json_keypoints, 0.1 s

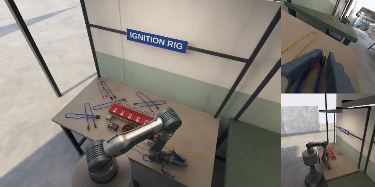R 157 -531 29, -10 -92 -37, -99 7 9, 19. Base. Camera -274 -226 1179, 70 4 -71, 7 -100 2
{"arm": {"points": [169.0, -420.2, 74.4, 175.9, -532.2, 27.6, 137.4, -529.3, 31.3]}, "base": [0.0, 0.0, 0.000]}

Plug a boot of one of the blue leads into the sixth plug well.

{"arm": {"points": [169.0, -419.8, 62.5, 175.9, -531.8, 15.7, 137.5, -529.0, 19.4]}}
